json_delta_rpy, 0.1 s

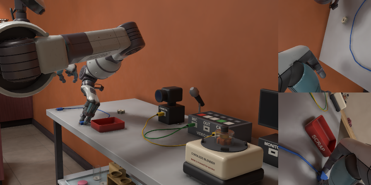R 467 180 21, -47 -2 -88, -3 -100 4, 8, tips 20 38 154, 23 78 156, 9 54 93. L 551 559 160, 30 49 -82, -86 51 -1, 22, tips 21 -28 153, 22 -87 155, 9 -54 92. Base. Camera -203 -1279 462, 55 81 -19, 83 -56 0

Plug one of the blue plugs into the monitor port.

{"right": {"grip": 0.00, "thumb": {"thumb_x": 0.5, "thumb_y": 2.7, "thumb_z": -1.8}, "index": {"index_x": 0.5, "index_y": -2.9, "index_z": -1.6}}}
